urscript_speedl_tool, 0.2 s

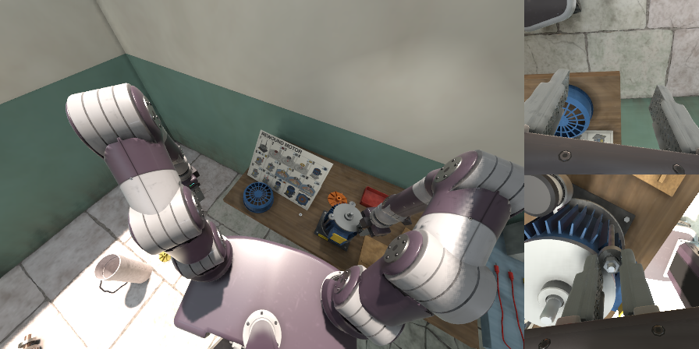R 411 716 222, 0 100 0, 9 0 -100, 21. L -274 616 346, 0 100 1, -72 0 69, 80. Base. Camera 914, 0 82 57, 100 0 0

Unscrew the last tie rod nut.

speedl(in_tool([0.000, 0.000, 0.000, 0.00, 0.02, 2.17]), a=5) # right
rq_move(199) # right
speedl(in_tool([0.000, 0.000, 0.000, 0.00, 0.00, 0.00]), a=5) # left
rq_move(38) # left
set_base([0.000, 0.000, 0.00])
